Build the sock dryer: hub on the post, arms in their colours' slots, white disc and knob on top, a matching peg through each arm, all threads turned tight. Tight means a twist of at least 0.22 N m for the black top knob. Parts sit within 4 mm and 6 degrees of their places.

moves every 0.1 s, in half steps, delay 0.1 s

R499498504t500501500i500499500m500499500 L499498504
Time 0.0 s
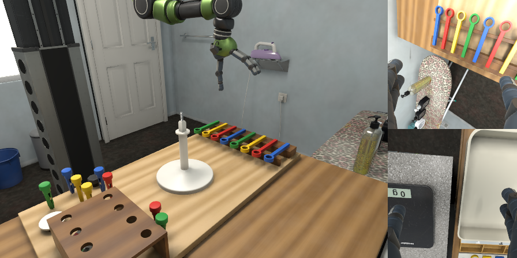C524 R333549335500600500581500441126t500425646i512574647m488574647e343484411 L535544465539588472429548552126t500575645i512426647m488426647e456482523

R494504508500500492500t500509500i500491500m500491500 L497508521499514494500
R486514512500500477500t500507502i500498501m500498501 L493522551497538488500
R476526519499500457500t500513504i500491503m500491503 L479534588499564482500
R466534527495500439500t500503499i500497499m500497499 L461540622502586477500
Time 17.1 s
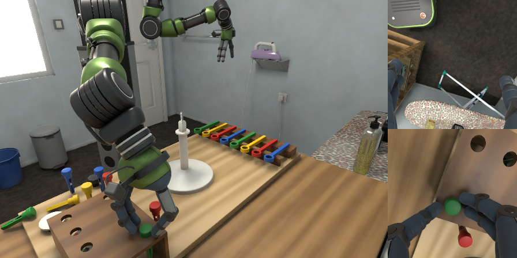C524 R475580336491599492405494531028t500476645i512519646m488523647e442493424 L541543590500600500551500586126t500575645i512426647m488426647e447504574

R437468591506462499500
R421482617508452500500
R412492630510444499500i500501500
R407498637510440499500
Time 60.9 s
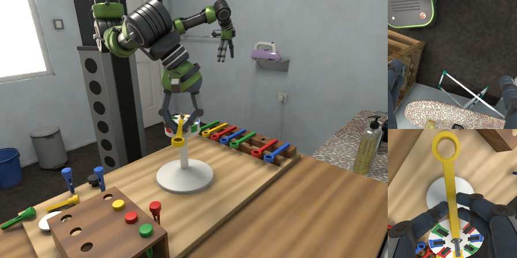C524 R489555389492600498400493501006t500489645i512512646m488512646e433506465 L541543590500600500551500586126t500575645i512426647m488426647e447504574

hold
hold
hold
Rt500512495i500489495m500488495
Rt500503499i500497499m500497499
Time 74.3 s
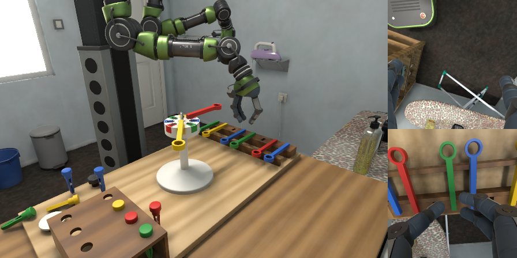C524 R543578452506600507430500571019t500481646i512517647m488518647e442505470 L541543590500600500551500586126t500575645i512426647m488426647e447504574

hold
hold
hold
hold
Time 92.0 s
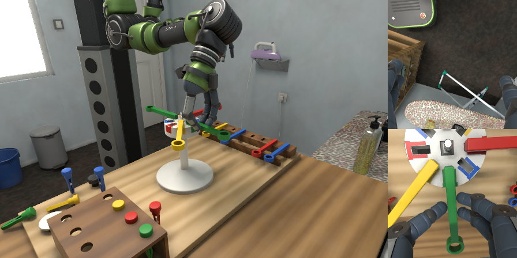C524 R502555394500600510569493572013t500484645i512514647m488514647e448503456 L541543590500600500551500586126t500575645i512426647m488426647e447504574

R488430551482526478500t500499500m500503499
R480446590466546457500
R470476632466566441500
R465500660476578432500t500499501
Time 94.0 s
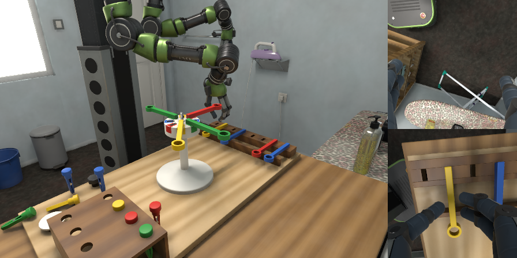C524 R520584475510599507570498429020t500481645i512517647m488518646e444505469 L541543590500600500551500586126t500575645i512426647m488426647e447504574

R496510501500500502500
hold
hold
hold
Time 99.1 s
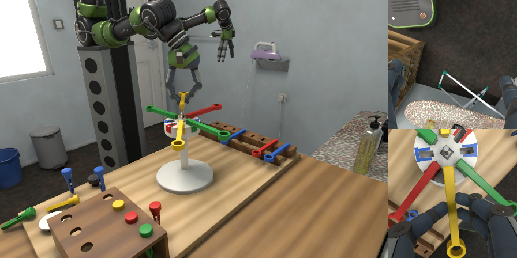C524 R489549425493599487400493500006t500488644i512511646m488511646e410503488 L541543590500600500551500586126t500575645i512426647m488426647e447504574

R498514500
R498514500502500500500
R498514499
R498514499504500499500
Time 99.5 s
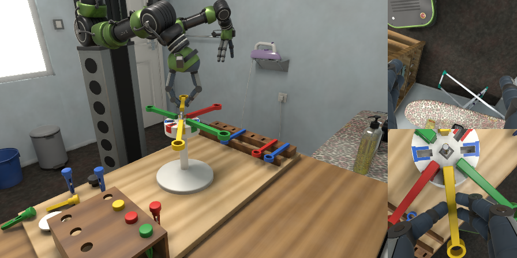C524 R489551426493599487400493500006t500488644i512511646m488511646e409503488 L541543590500600500551500586126t500575645i512426647m488426647e447504574

R500514498
R500514498504500499500
R500514500
R498512500
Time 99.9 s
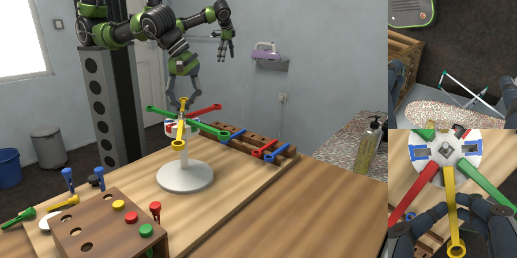C524 R489554425493599488400493500006t500488644i512511646m488511646e410503488 L541543590500600500551500586126t500575645i512426647m488426647e447504574

hold
hold
hold
Rt500516493i500484493
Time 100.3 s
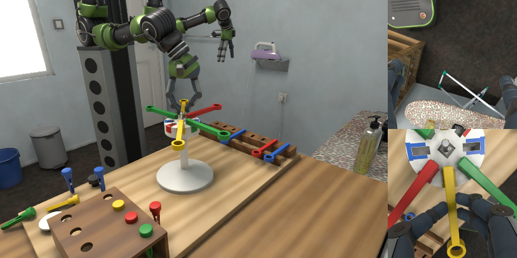C524 R489555425494599489400494500006t500488644i512511646m488511646e410503488 L541543590500600500551500586126t500575645i512426647m488426647e447504574

Rt500508497i500492497m500493497
R500498500t500499500i500501500m500501500
R500496500t500499500i500502500m500502500
Rt500498500i500503500m500503500
R498496500t500498500i500503500
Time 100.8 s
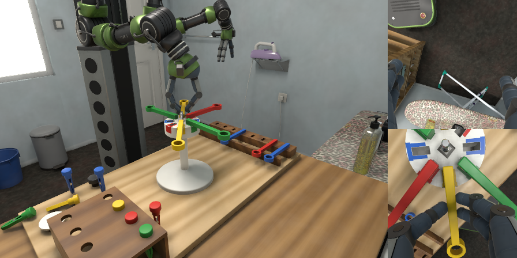C524 R489555425494599489400493500010t500486645i512513647m488513646e410503488 L541543590500600500551500586126t500575645i512426647m488426647e447504574

R498490500t500498500i500502500m500502500
R503462505502492501500i500503500m500503500
R516436513504476501500
R541436533506438500500t500499501m500502500
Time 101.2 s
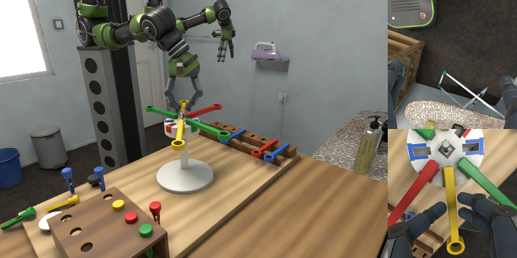C524 R489554425493599489400493499015t500484645i512515647m488515646e410503488 L541543590500600500551500586126t500575645i512426647m488426647e447504574

R567458551508400498500t500498501i500501500
R585488565507372494500
R595510571506358490500
R598526574500354484500
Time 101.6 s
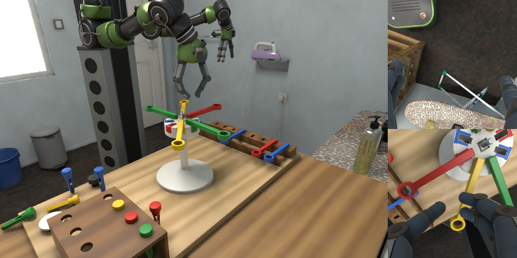C524 R498546432498600490410494456018t500482645i512517647m488517646e416505481 L541543590500600500551500586126t500575645i512426647m488426647e447504574

R596534575496354478500
R596542576492354477500
R594550577488356478500
R594568575487360481500
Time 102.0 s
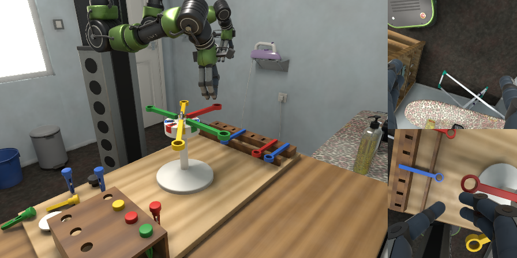C524 R514551443514599493470498405019t500482645i512517647m488517646e426506473 L541543590500600500551500586126t500575645i512426647m488426647e447504574

R588584570486366485500
R578600561490386494500
R562608548493408506500
R544606534499436519500
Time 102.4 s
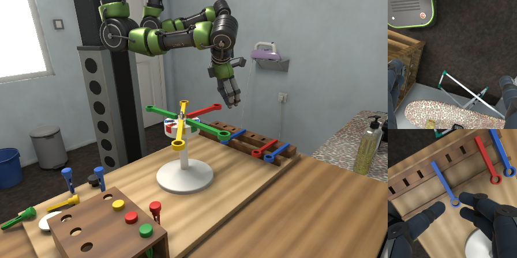C524 R529563455525597501542490410019t500482645i512517647m488517646e441505467 L541543590500600500551500586126t500575645i512426647m488426647e447504574

R528598522503458526500
R516592513503476526500
R506584507503486518500
R499560502
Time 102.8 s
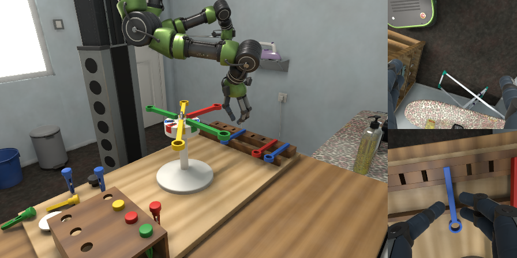C524 R536580459512599507568497427019t500482645i512517647m488517646e460501463 L541543590500600500551500586126t500575645i512426647m488426647e447504574

hold
R496510501500500502500
hold
hold
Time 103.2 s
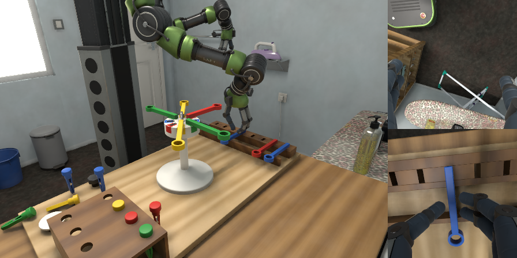C524 R536588460508599508570500429019t500482645i512517647m488517646e466498462 L541543590500600500551500586126t500575645i512426647m488426647e447504574

hold
hold
R500520500
R500538500
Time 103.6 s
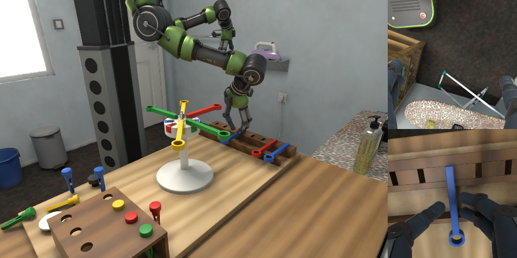C524 R536588460507599508570501428019t500482645i512517647m488517646e467498462 L541543590500600500551500586126t500575645i512426647m488426647e447504574

R500538500
hold
hold
hold
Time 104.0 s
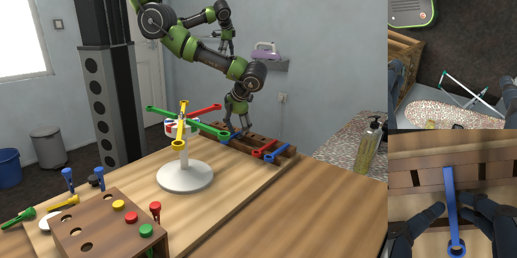C524 R536593460507599508570501428019t500482645i512517647m488517646e471496461 L541543590500600500551500586126t500575645i512426647m488426647e447504574

hold
hold
hold
R496498499
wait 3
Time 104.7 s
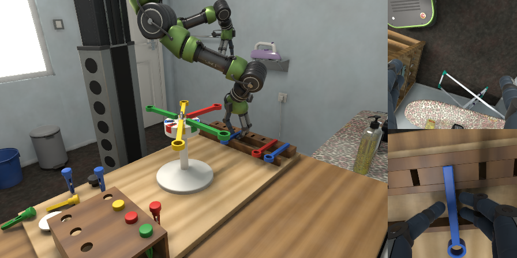C524 R536593460507599508570501428019t500482645i512517647m488517646e470496461 L541543590500600500551500586126t500575645i512426647m488426647e447504574

hold
Rt500505500i500495500m500495500
hold
Rt500505500i500495500
Rt500505500i500494500m500495500
Rt500500499i500494500m500499500
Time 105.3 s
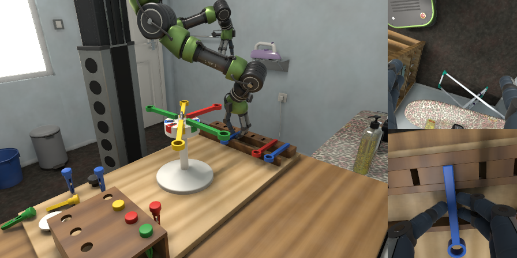C524 R536593460507599508570501428010t500486646i512513647m488513647e470496461 L541543590500600500551500586126t500575645i512426647m488426647e447504574

R498498500t500507497i500494498m500495498
Rt500516492i500489494m500489495
Rt500522489i500485492m500485493
R498484500
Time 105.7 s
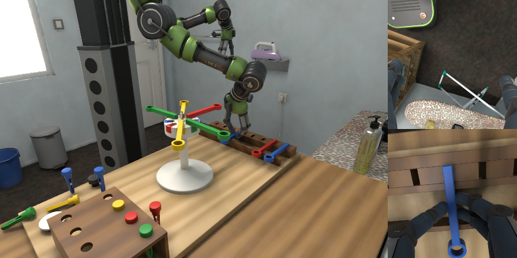C524 R536593460507599508570501428007t500488645i512511647m488512646e470496461 L541543590500600500551500586126t500575645i512426647m488426647e447504574

R498456500i500484492m500485493
R503432487496488491500t500519491
R511422462492470475500
R521422430483446465500
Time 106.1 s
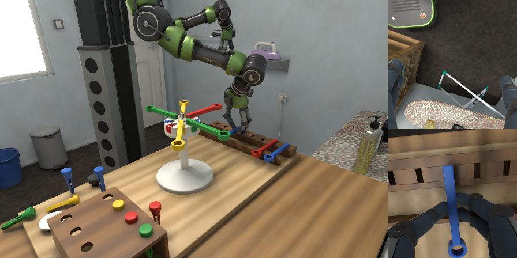C524 R536587459509599507572498431006t500488644i512511646m488512646e467498462 L541543590500600500551500586126t500575645i512426647m488426647e447504574

R533426403474426461500
R539426380465408468500
R546426364458394482500
R534424359456382497500
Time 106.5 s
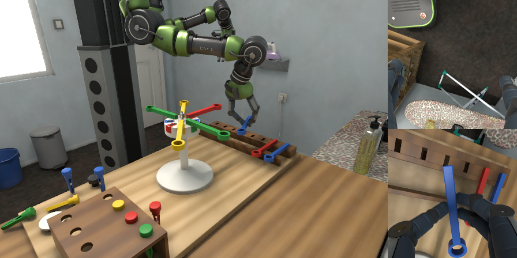C524 R542575443528596501591474467006t500488644i512511646m488512646e461500462 L541543590500600500551500586126t500575645i512426647m488426647e447504574

R514420362458372513500
R478418375463366526500
R444418393472364536500
R408420414484366541500
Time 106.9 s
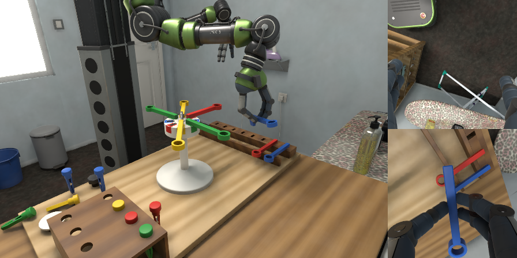C524 R544562422523597499590479539006t500488644i512511646m488512646e466498458 L541543590500600500551500586126t500575645i512426647m488426647e447504574

R377424432497372544500
R363430449504378540500
R357438458508388531500
R372456467507402521500
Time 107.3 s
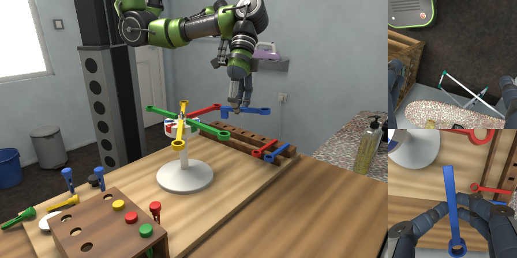C524 R525550411500600506545495589006t500488644i512511646m488512646e457501459 L541543590500600500551500586126t500575645i512426647m488426647e447504574

R395480475507420511500
R426496484503444505500
hold
R483502498500486500500
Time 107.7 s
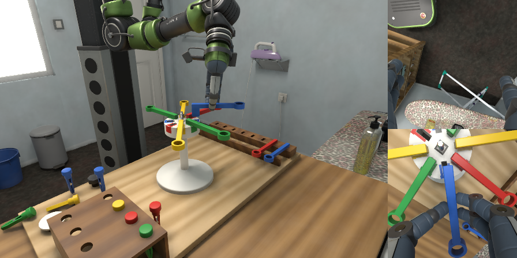C524 R509547407490599507504493600006t500488644i512511646m488512646e443505463 L541543590500600500551500586126t500575645i512426647m488426647e447504574

hold
hold
Rt500518492m500484493
R496500501
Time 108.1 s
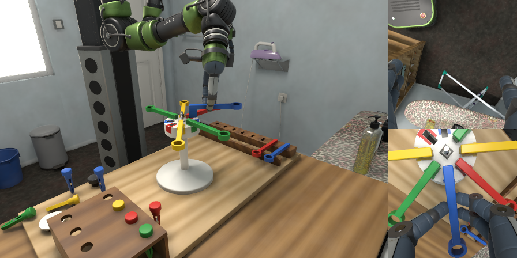C524 R508547407490599507500493600006t500488644i512511646m488512646e441505464 L541543590500600500551500586126t500575645i512426647m488426647e447504574

R498504500500502498500
R498508500501504498500
R500512500501504498500
R498514500
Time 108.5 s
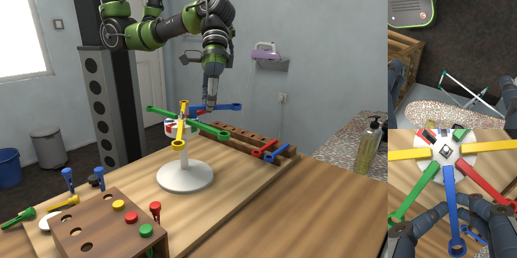C524 R508548407491599507502493600006t500488644i512511646m488511646e440505465 L541543590500600500551500586126t500575645i512426647m488426647e447504574

R498514500
R498514500500500498500
R498514500
R496514501499500496500
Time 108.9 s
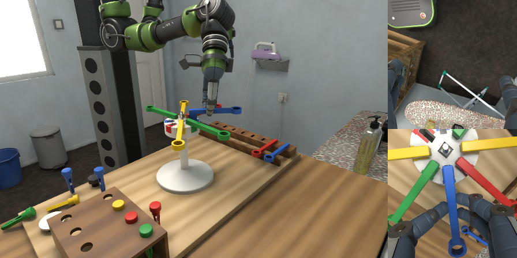C524 R508551406492599508502493600006t500488644i512511646m488511646e440506465 L541543590500600500551500586126t500575645i512426647m488426647e447504574

R496514501
R496514501499500496500
R498514500
R496514501501500496500
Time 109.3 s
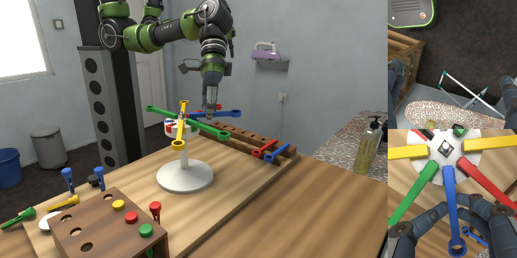C524 R508553406493600507502493600006t500488644i512511646m488511646e439506465 L541543590500600500551500586126t500575645i512426647m488426647e447504574

R496514501
hold
R498506500500500498500
hold
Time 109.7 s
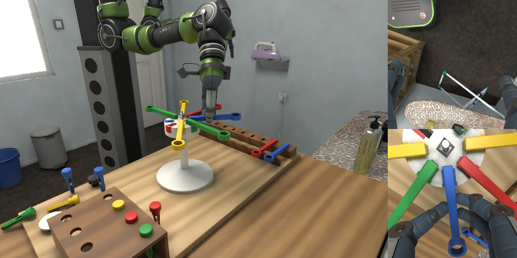C524 R508555406495600508502492600006t500488644i512511646m488511646e438506466 L541543590500600500551500586126t500575645i512426647m488426647e447504574

hold
hold
R498498500t500514494i500487494m500487494
R498496500t500506498i500495498m500495498
Rt500499500i500501500m500501500
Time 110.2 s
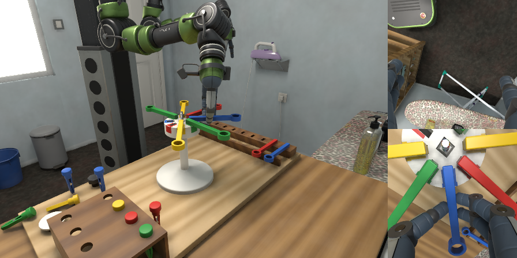C524 R508555406495600507502493600007t500488644i512511646m488512646e438506466 L541543590500600500551500586126t500575645i512426647m488426647e447504574

R498496500t500498500i500502500m500502500
R498496500t500497500i500503500m500503500
R499490502t500497500i500503500m500503500
R505462503500498500500
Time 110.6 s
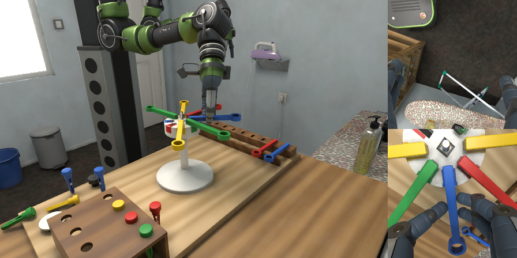C524 R508555406495600507502493600013t500485645i512514646m488515646e438506466 L541543590500600500551500586126t500575645i512426647m488426647e447504574

R519436510500492498500i500502500m500502500
R562438523500476494500t500499500i500502500
R606460541502458491500t500499500m500501500
R638494553501446487500t500498500
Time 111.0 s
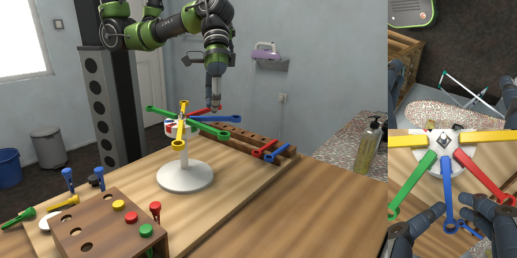C524 R513547408496600507495493600017t500483645i512517646m488517647e440506465 L541543590500600500551500586126t500575645i512426647m488426647e447504574

R654520560500440485500
R654538562500440485500
R652550560500440485500
R641564557500444485500
